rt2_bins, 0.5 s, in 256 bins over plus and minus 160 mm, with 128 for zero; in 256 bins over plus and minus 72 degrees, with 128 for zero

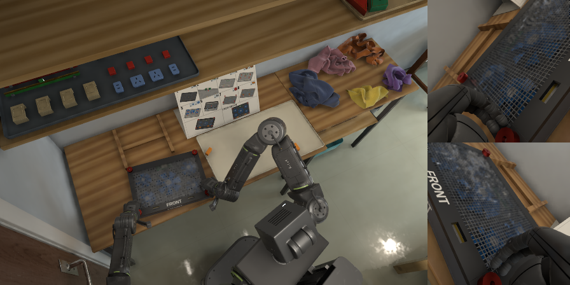R 427 -49 56, -1 0 -100, 100 0 -1, 35, tips 13 15 105, 20 63 106, 6 63 106, -8 34 53, -18 33 48. L 565 229 54, -1 1 -100, -78 63 2, 34, tips 12 -16 104, 20 -63 105, 6 -63 105, -8 -33 53, -18 -33 49. Base. Camera 126 281 1362, 31 -35 -88, -70 -71 4

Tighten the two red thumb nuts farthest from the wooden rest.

0 128 128 129 128 128 192 142 128 128 128 128 128 128 128 128 128 128 128 129 128 128 129 129 127 129 128 127 215 147 128 128 128 128 128 128 128 128 128 128 128 130 128 128 129 128 128 128
